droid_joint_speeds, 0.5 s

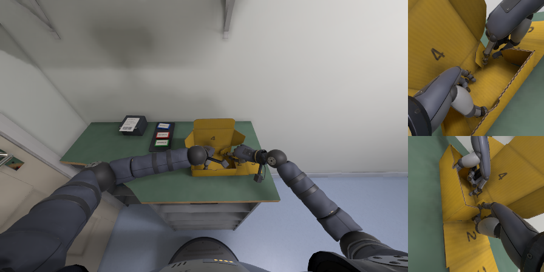R joints 9 39 -23 105 59 -47 -36, 514 -183 856, 29 11 -95, 56 79 26, 0, tips 33 78 95, 29 111 121, 5 40 64, -10 37 59, -22 38 54. L joints 55 19 -84 99 25 -70 62, 499 -44 866, 0 -1 -100, -92 39 -1, 48, tips 14 -3 124, 15 -89 125, 6 -44 69, -10 -40 61, -21 -40 56. Torso joints 752. Base. Head -2 47. Camera 126 -3 1463, 68 -3 -73, -4 -100 0

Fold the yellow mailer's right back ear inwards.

[-0.05, 0.12, 0.03, 0.01, 0.22, 0.03, -0.18, 1.00, 0.000, 0.000, 0.000, 0.000, 0.000, 0.000, 0.000, 0.000, 0.000, 0.000, 0.000, 0.000, 0.000, 0.000, 0.000, 0.00, 0.00, 0.00, 0.00, 0.00, 0.00, 0.00, 0.66, -0.002, 0.002, -0.001, -0.002, -0.002, -0.001, 0.000, 0.000, 0.001, 0.000, 0.000, 0.003, 0.000, -0.001, 0.002, 0.000, 0.000, 0.000, 0.000, 0.00, 0.00]
